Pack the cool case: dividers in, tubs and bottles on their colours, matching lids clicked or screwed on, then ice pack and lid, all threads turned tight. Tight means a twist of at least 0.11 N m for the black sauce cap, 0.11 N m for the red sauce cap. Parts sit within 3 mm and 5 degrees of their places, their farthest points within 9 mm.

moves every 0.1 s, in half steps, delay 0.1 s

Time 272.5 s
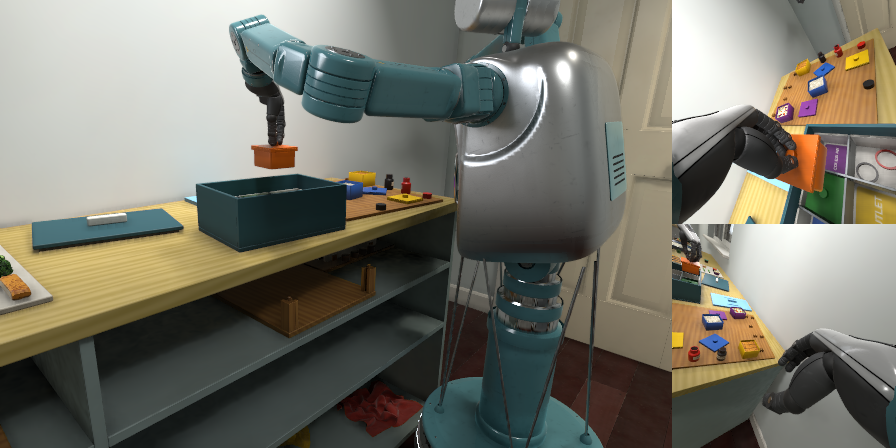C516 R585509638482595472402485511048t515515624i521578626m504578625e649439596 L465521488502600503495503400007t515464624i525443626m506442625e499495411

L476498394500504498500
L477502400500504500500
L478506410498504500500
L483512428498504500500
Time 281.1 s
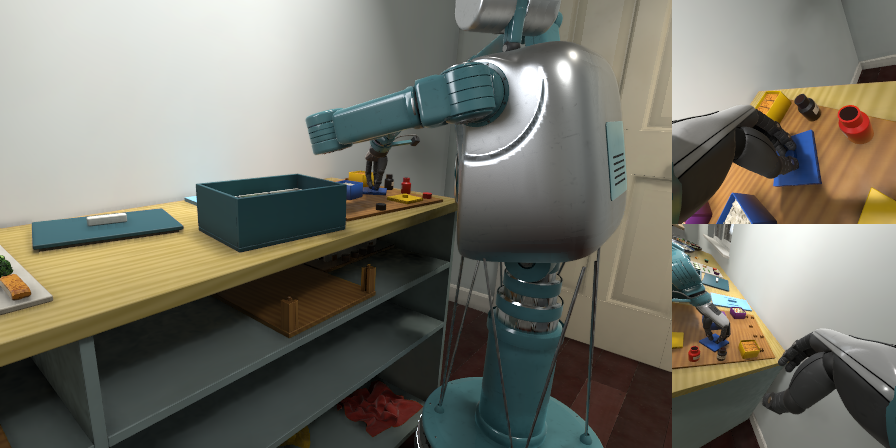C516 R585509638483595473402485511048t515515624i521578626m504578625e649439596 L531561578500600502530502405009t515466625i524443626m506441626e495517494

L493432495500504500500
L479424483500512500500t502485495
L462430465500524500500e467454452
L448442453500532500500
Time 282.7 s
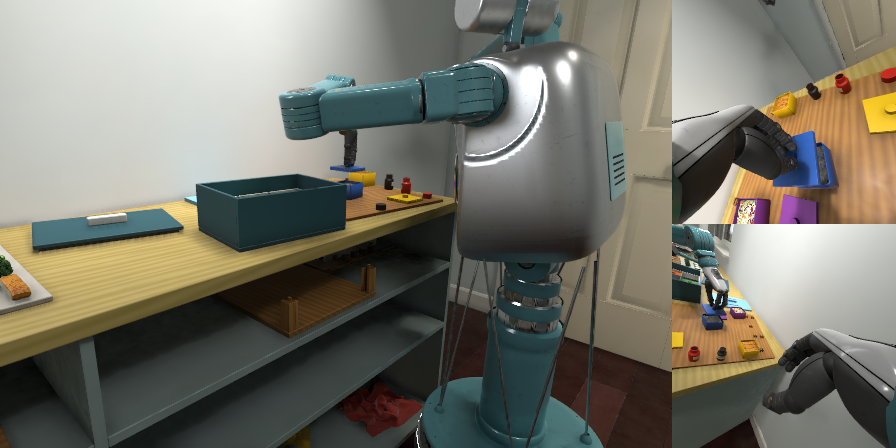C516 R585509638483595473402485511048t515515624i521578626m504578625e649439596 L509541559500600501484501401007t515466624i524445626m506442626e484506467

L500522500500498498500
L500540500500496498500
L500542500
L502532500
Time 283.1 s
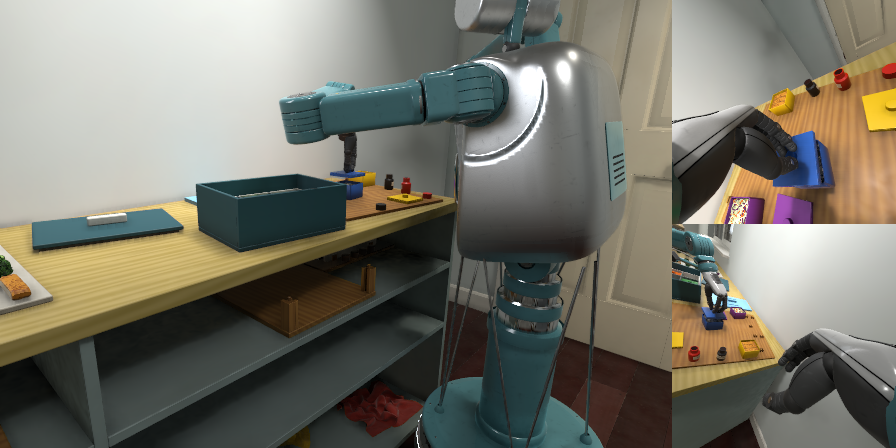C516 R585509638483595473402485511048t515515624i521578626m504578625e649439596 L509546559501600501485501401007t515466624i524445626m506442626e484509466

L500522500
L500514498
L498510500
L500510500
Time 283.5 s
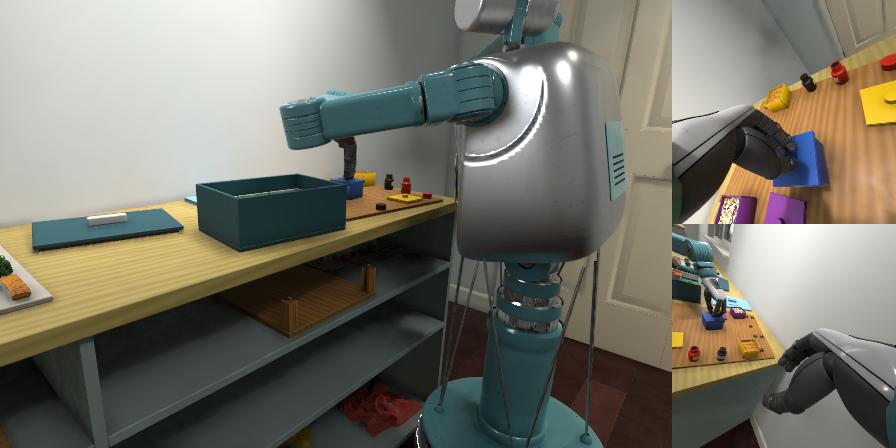C516 R585509638483595473402485511048t515515624i521578626m504578625e649439596 L509550559501600501486501401007t515466624i524445626m506442626e485511466

L500516500
L500520500
L500526500e502504498
L500534500
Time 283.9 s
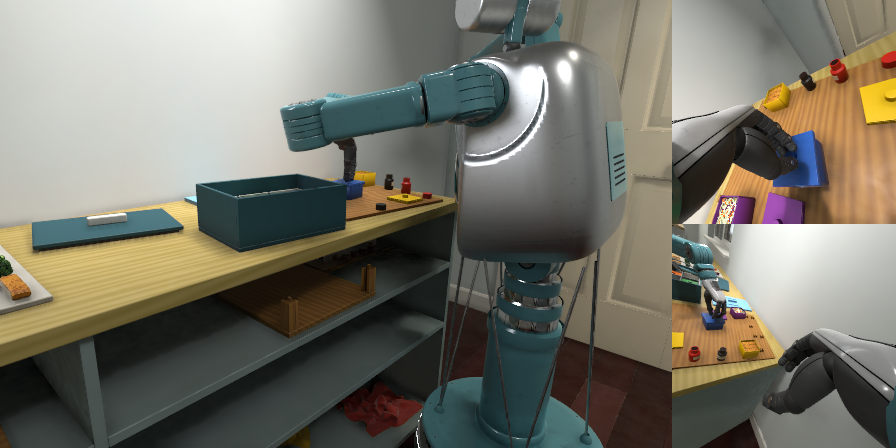C516 R585509638482595473402485511048t515515624i521578626m504578625e649438596 L509552559501600502486502401007t514466624i524446626m506443625e485512466

L500534498
L500532498
L500520498
L500506498
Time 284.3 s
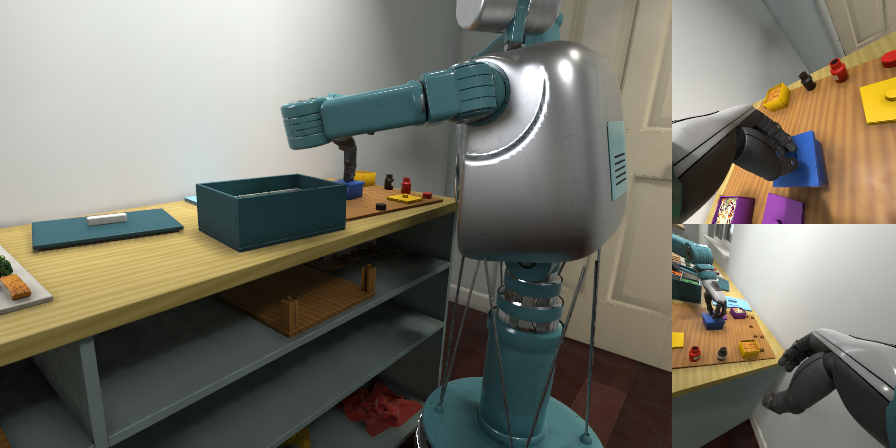C516 R586509638482595473402485511048t515515624i521578626m504578625e649438596 L509552559500600502486502401007t514466624i524446626m506443625e485511466

L500492498
L500478498
L500466500
L500464500
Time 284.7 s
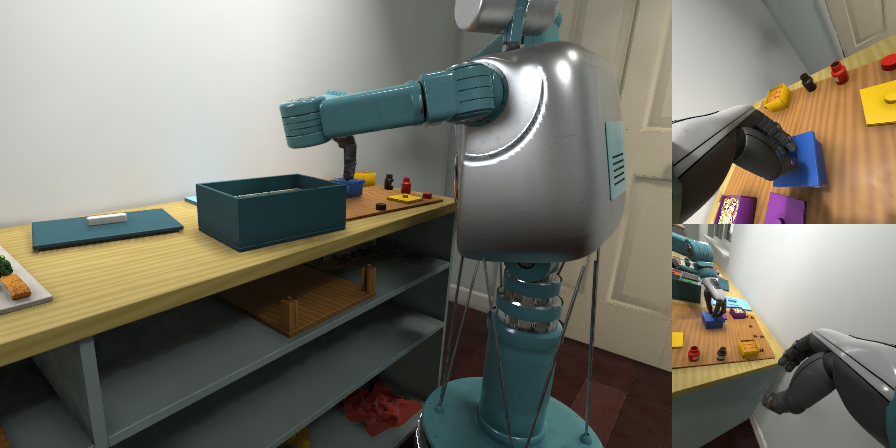C516 R585509638483595473402485511048t515515624i521578626m504578625e649439596 L509549559501600501486501401007t514466624i524446626m506443625e485511466

L500474500
L500480500
hold
hold
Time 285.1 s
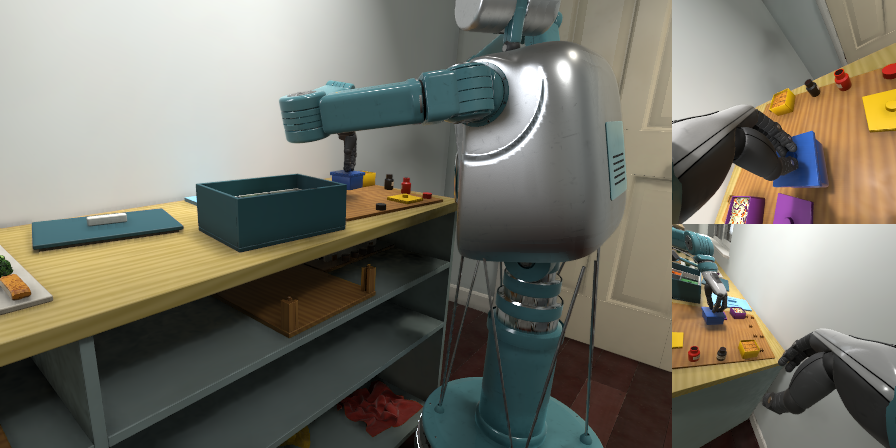C516 R585509638483595473402485511048t515515624i521578626m504578625e649438596 L509544559501600501486501401007t514466624i524446626m506443625e484508466

hold
hold
hold
L495484495
L487468484
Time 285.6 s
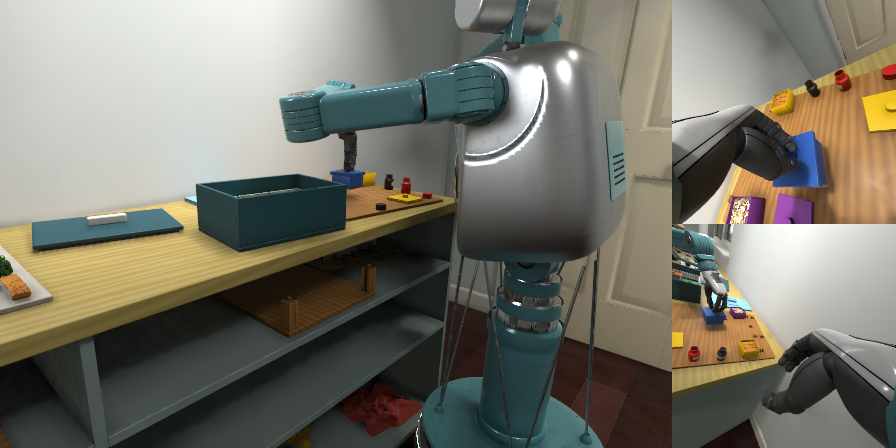C516 R585509638483595473402485511048t515515624i521578626m504578625e649438596 L509544559501600501485501401007t514466624i524446626m506443625e484508466

L474456463500502500500
L462452447500504498500
L447450431500506498500
L440452420500508498500
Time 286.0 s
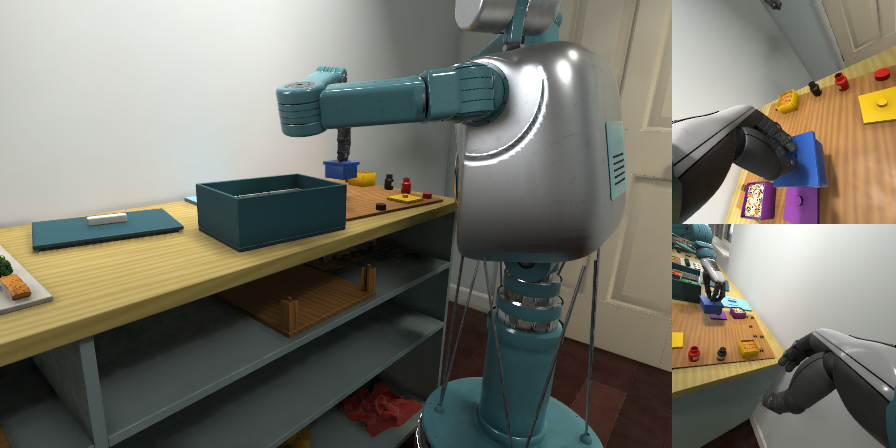C516 R585509638482595472402485511048t515515624i521578626m504578625e649438596 L503535550501600501484501401007t514466624i524446626m506443625e483504460

L437456414500508500500e506478416
L437460414500506500500e511478422
L436464412500506498500
L434470411500508498500
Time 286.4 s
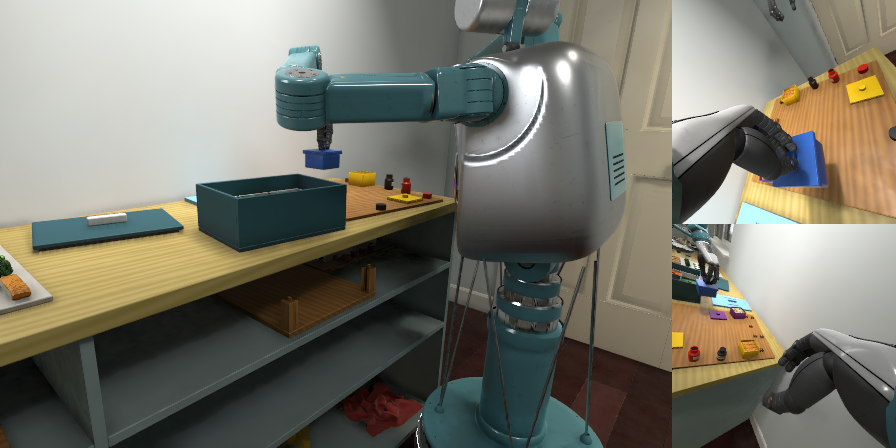C516 R585509638482595472402485511048t515515624i521578626m504578625e649439596 L489526533502600502479502402007t514466624i524446626m506443625e484500443

L434478409500508498500
L432484409500508500500
L432490409500506500500
L432494409500506500500
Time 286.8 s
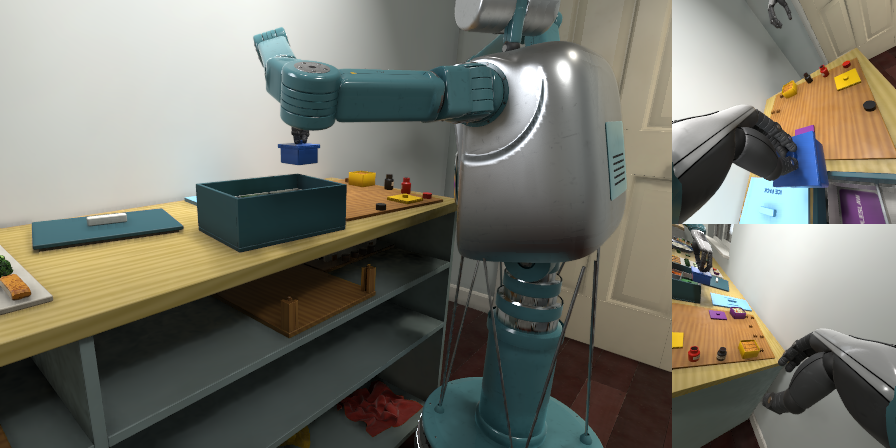C516 R585509638482595472402485511048t515515624i521578626m504578625e649438596 L475522514503600502473503404007t514466624i524446626m506443625e488499430

L432496409500508498500
L432496409498508498500
L434496409498508500500e508490485
L434496409500508500500e505490491
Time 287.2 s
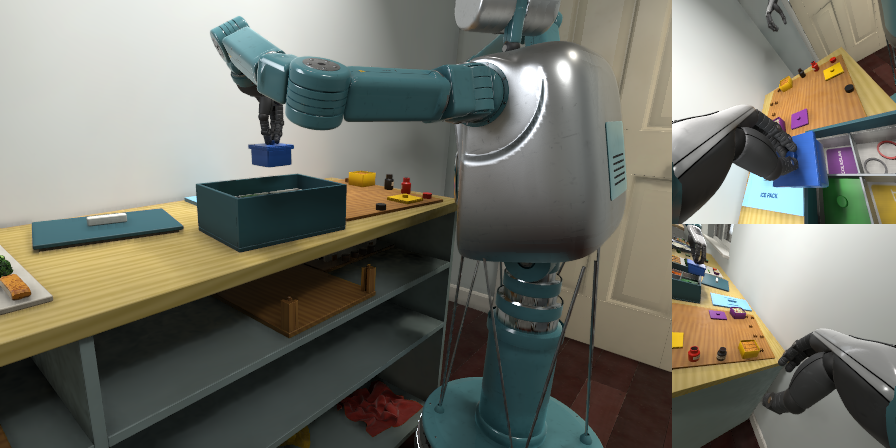C516 R585509638482595472402485511048t515515624i521578626m504578625e649438596 L461521495504600502468504405007t514466624i524446626m506443625e492498423

L437500414500506500500e500492500
L442506422498506500500
L452512436498506500500
L465520453
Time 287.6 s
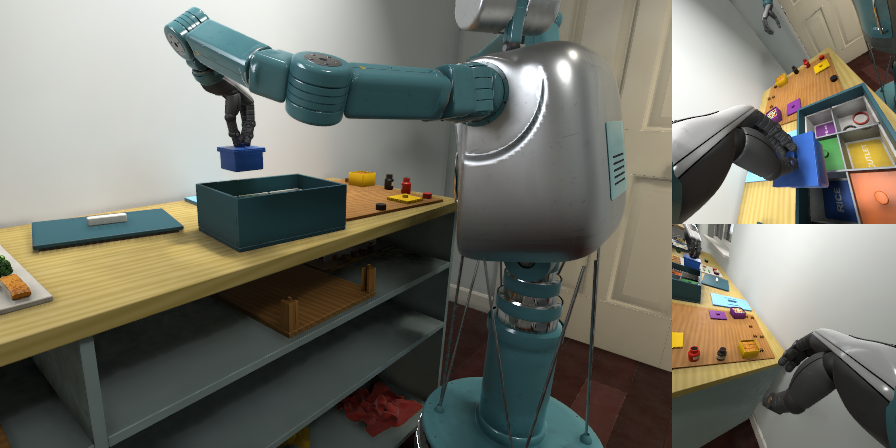C516 R585509638482595473402485511048t515515624i521578626m504578625e649438596 L448521477505600503464504407007t514466624i524446626m506443625e492496422

L478524473498502500500
L488520486
L495512495
hold
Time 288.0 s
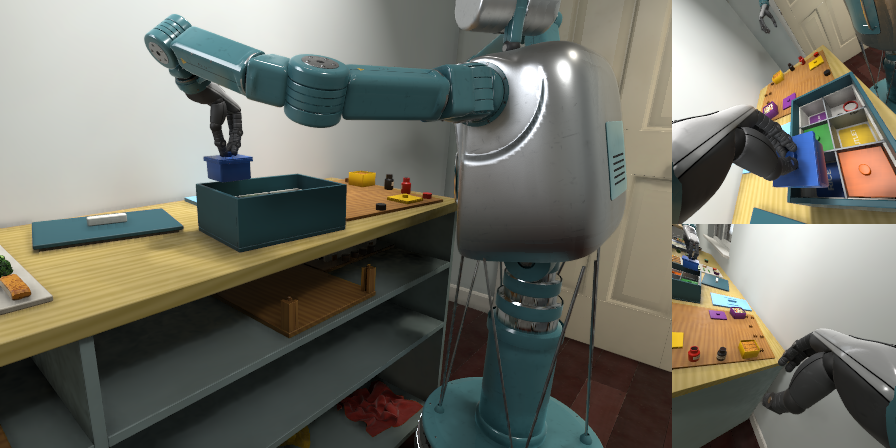C516 R585509638483595473402485511048t515515624i521578626m504578625e649438596 L444525472505600503462504407007t514466624i524446626m506443625e491497423

hold
hold
L502520502500500502500
L504540501501500504500
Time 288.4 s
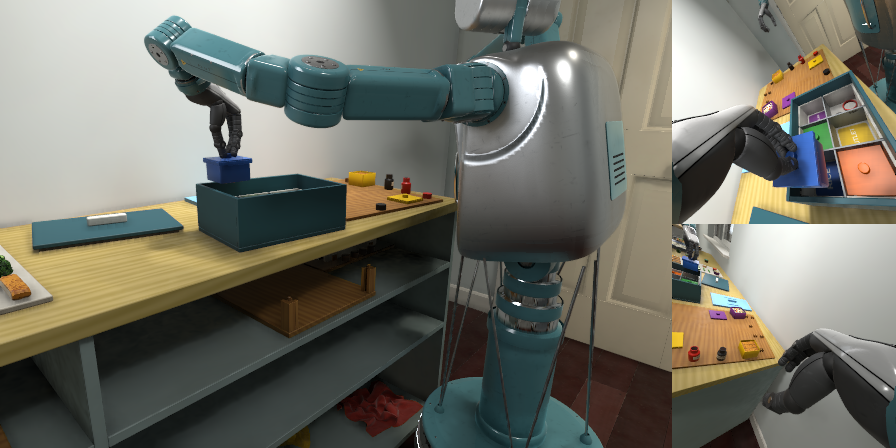C516 R585509638483595473402485511048t515515624i521578626m504578625e649438596 L444526472504600502462504407007t514466624i524446626m506443625e491497423

L502552500
L500552500
L500552500
L500550500
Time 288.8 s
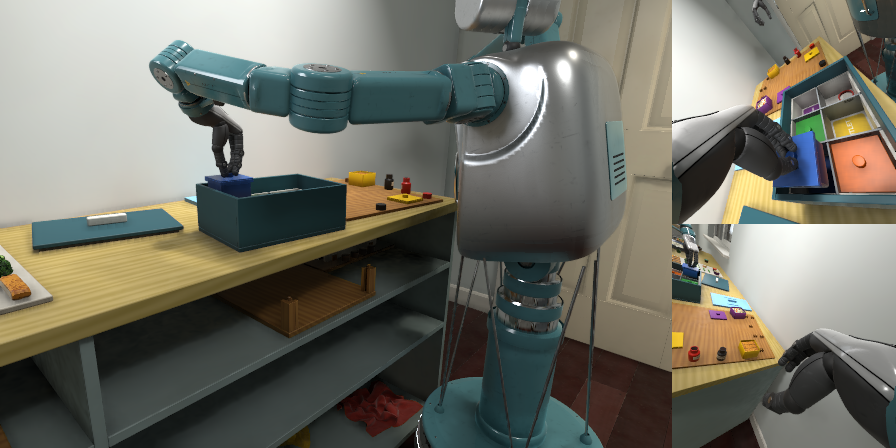C516 R585509638483595473402485511048t515515624i521578626m504578625e649438596 L444537472503600502462503407007t514466624i524446626m506443625e493500421

L500546500
L500542500
L500536500
L500530500
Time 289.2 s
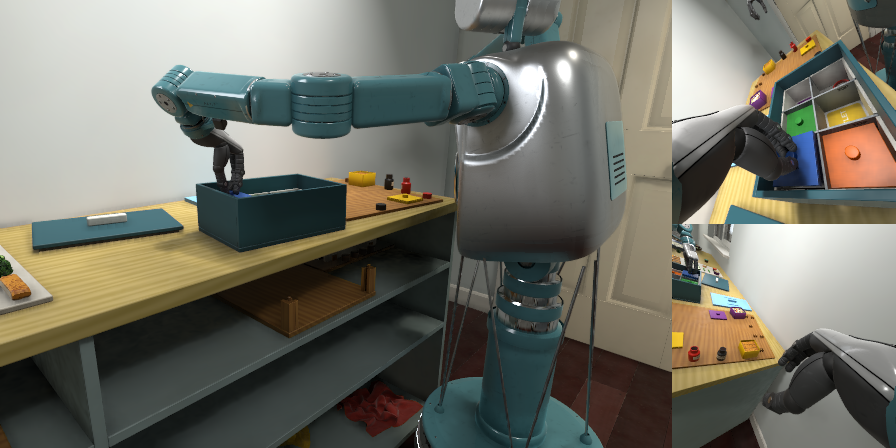C516 R585509638483595473402485511048t515515624i521578626m504578625e649438596 L444547472503600503462503407007t514466624i524446626m506443625e493502420

L500524502
L500518502
L500512500
hold
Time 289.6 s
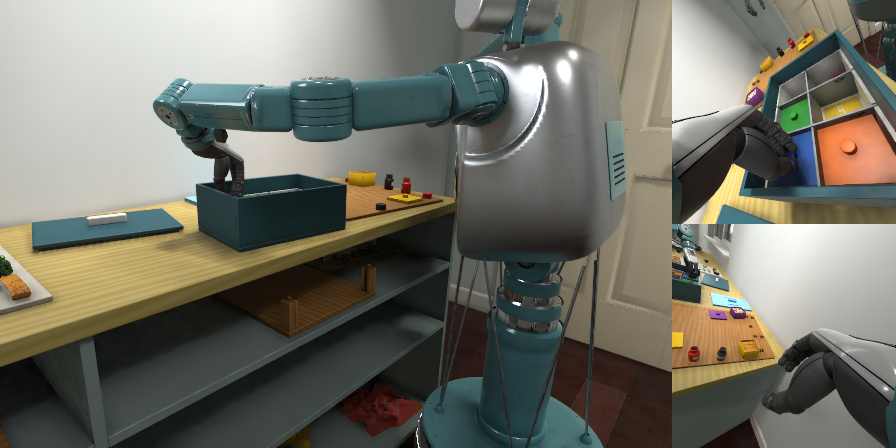C516 R585509638483595473402485511048t515515624i521578626m504578625e649438596 L444551472503600503462504407007t514466624i524446626m506443625e493504420

L500502500
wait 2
Lt501492498i499504498m500503498
L500500500t500501500i500501500m500501500
L500498500i500499500m500499500
L500496500t500501500i500498500m500498500
L500492500t500501500i500498500m500498500
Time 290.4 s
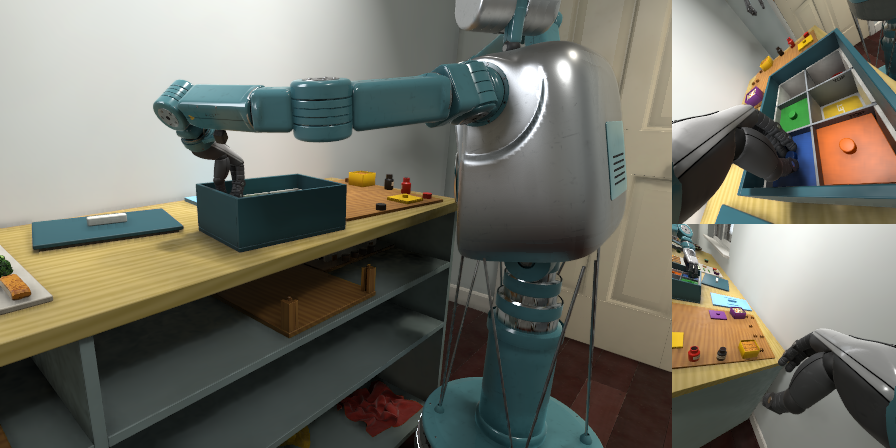C516 R585509638483595473402485511048t515515624i521578626m504578625e649438596 L444552472503600503462503407010t514468624i525444626m506442626e493504420

L500482500t500502500i500497500m500497500
L500454500t500506500i499491500m500494500
L500428500t501503500
L500414500
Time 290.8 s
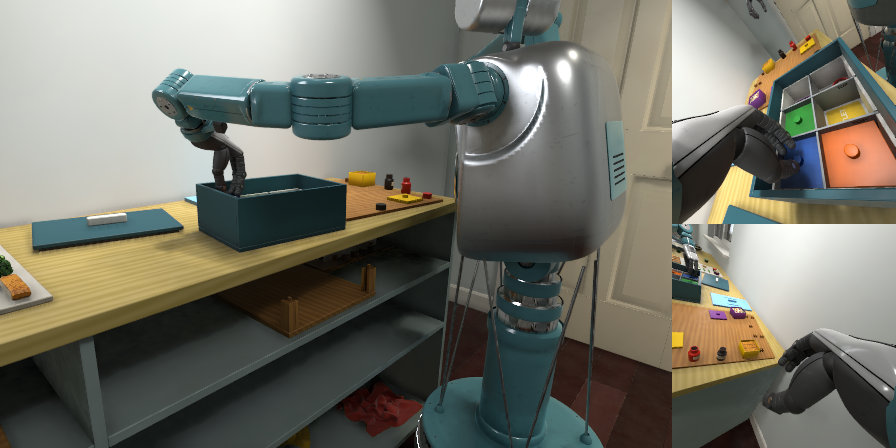C516 R585509638483595473402485511048t515515624i521578626m504578625e649438596 L444545472503600503462504407020t514472624i524438626m506436626e493503420

L502420500e497476505
L500448500
hold
hold
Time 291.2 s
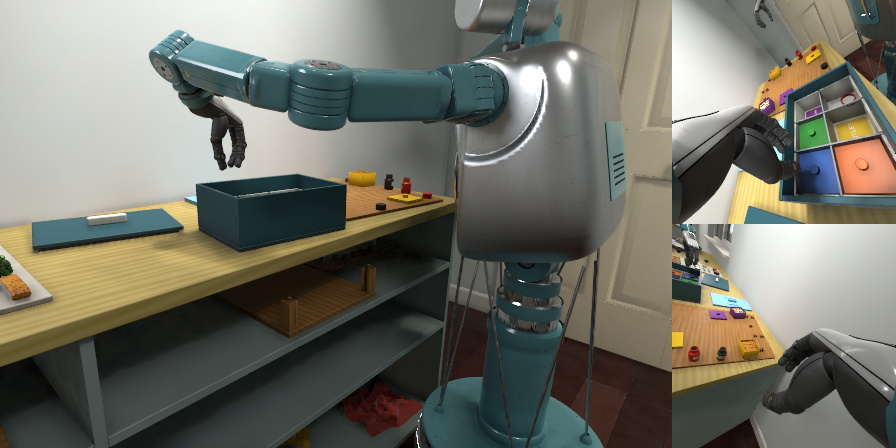C516 R585509638483595472402485511048t515515624i521578626m504578625e649439596 L444531472503600503462503407023t515472624i524434626m506434626e492499421

hold
Li500501500
hold
L500500500 B497494496
B493483490
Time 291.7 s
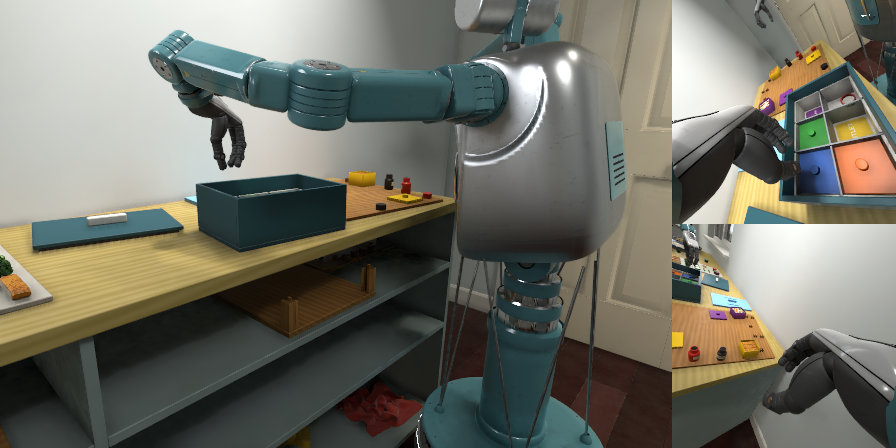C516 R585509638483595473402485511048t515515624i521578626m504578625e649438596 L444532472503600503462504408023t515472624i524435626m506434626e492499421

B489470483
B484459477
B480451472
B478446469
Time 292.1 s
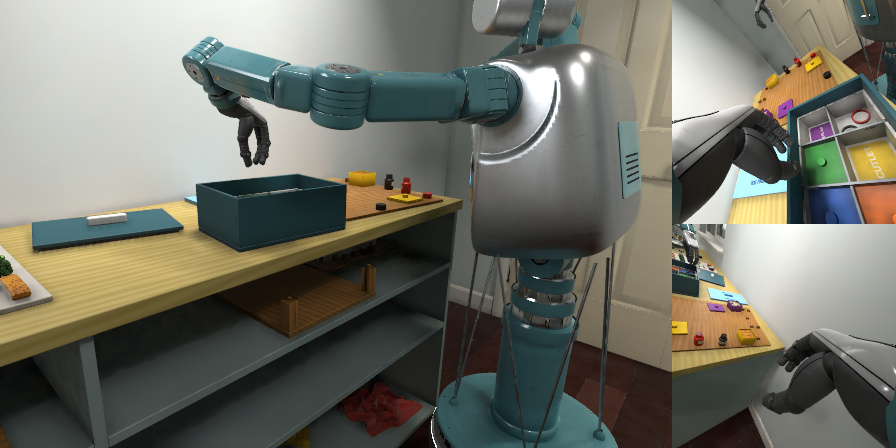C516 R608509647481595474403485517048t515515624i521578626m504578625e665438600 L457532489503600502457504410022t515472624i524435626m506434626e501499433

B477443467
B477443467
B478445468
L500500498 B480450471
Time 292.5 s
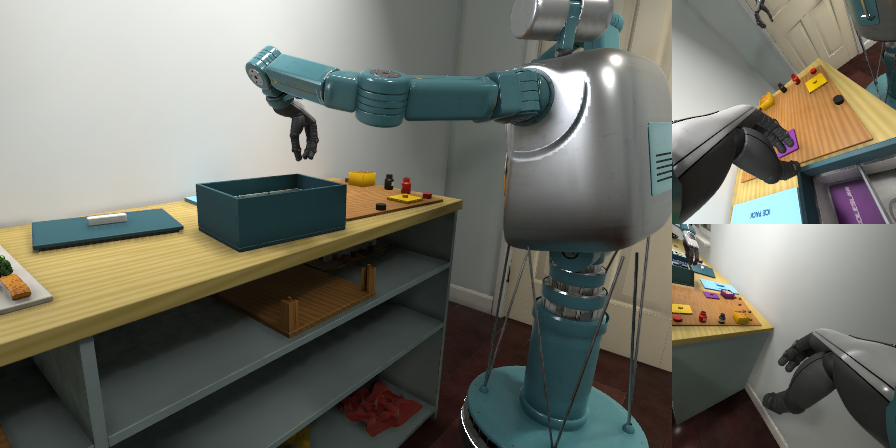C516 R649509659478594476405485526048t515515624i521578626m504578625e701439606 L483531517503600502448503415022t515472624i524435626m506434626e520499456

B483458476
B487468481
B492480488
B497492495
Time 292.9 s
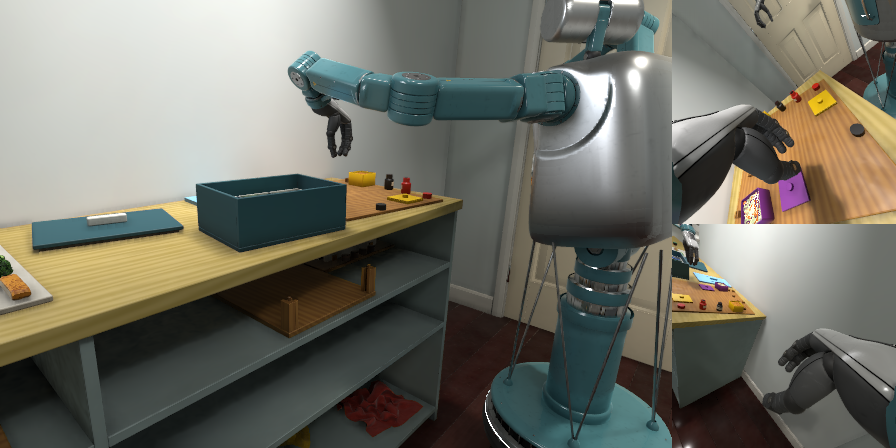C516 R678509664476594477407485533048t515515624i521578626m504578625e728439609 L503531534503600502442503418022t515472624i524435626m506434626e536499473

hold
hold
hold
hold
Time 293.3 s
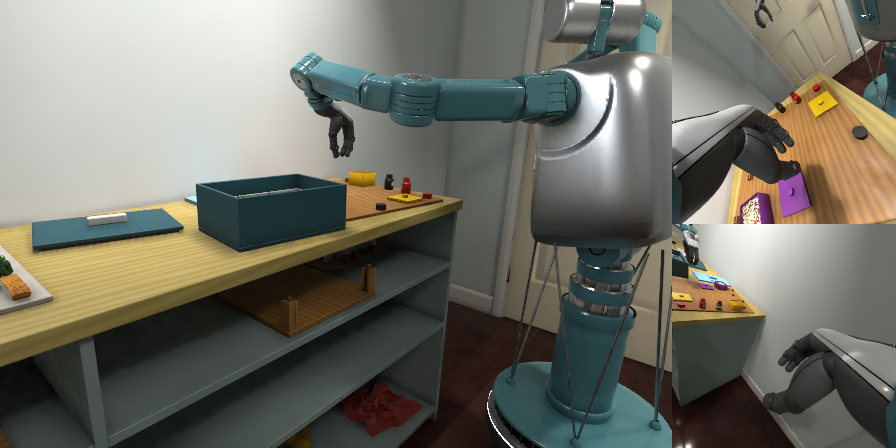C516 R678509664477595477407485533048t515515624i521578626m504578625e731439609 L503532535504600502442504419022t515472624i524435626m506434626e538499474

hold
hold
hold
L515504506500496500500t500501500i500498500m500499500
L534510513500492500500t500502500m500498500
